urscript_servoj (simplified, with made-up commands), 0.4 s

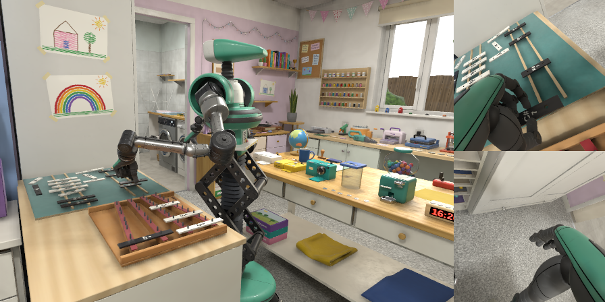R joints -15 8 0 138 0 -97 0, 316 -242 64, -24 -14 -96, 97 1 -24, 96, tips 15 -12 123, 21 106 124, 4 106 125, -13 107 122, -28 104 102. L joints -38 37 50 109 90 -84 -52, 248 457 80, -11 -17 -98, -83 55 -1, 8, tips 18 -30 107, 19 -62 108, 6 -45 63, -10 -42 57, -22 -42 51. Torso joints 321. Base. Camera -434 1375 442, 30 -93 -20, -95 -31 3
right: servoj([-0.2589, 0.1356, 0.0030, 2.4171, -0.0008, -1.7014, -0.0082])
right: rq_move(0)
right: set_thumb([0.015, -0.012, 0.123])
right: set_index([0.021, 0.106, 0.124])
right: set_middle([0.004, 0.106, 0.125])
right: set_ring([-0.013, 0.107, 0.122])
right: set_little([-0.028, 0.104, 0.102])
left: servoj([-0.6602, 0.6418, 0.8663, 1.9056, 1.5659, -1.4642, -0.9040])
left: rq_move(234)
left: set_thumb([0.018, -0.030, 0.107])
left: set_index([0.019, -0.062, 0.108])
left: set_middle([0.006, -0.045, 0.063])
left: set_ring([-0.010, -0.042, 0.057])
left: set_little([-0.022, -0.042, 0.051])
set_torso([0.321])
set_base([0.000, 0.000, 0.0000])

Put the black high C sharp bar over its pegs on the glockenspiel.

left: servoj([-0.6899, 0.6776, 1.0136, 1.6548, 1.6424, -1.6050, -1.1361])
left: rq_move(255)
left: set_thumb([0.018, -0.039, 0.102])
left: set_index([0.020, -0.052, 0.103])
left: set_little([-0.021, -0.042, 0.051])
set_base([0.000, 0.000, -0.0002])
